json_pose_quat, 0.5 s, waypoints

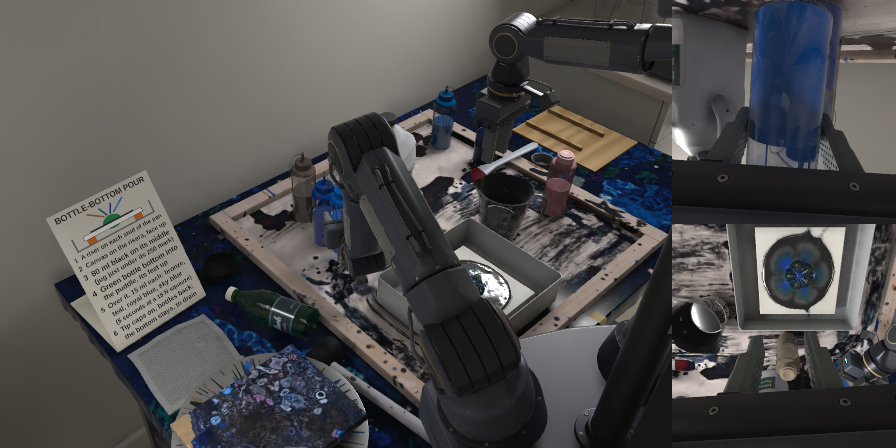R 466 -28 1149, 0 0 -100, -51 86 0, 36. L 647 216 904, 95 -7 -31, 7 100 0, 56. Base. Camera -463 538 1854, 74 -21 -64, -27 -96 0
{"right": {"position": [0.466, -0.028, 1.149], "rotation": [0.001, 0.262, -0.965, -0.002], "gripper": 0.036}, "left": {"position": [0.647, 0.216, 0.904], "rotation": [0.589, 0.029, 0.808, -0.020], "gripper": 0.056}, "base": [0.000, 0.000, 0.000]}

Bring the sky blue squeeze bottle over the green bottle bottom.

{"left": {"position": [0.647, 0.215, 0.951], "rotation": [0.590, 0.029, 0.807, -0.020], "gripper": 0.051}}
